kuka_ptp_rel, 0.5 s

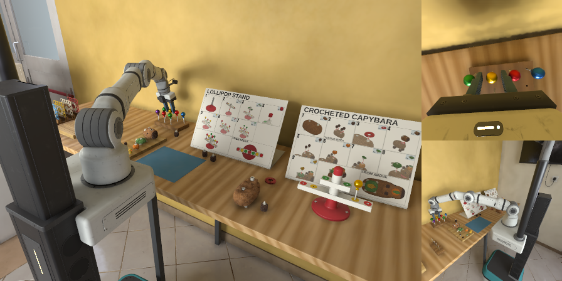R joints -25 75 34 -11 59 39, 805 315 82, 27 -5 -96, -16 -99 1, 42. Torso joints 558. Base. Camera -457 -675 631, 79 45 -43, 49 -87 -1

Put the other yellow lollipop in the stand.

PTP_REL {A1 0.01, A2 0.07, A3 -0.12, A4 0.01, A5 0.05, A6 -0.01}
GRIP(1.6)
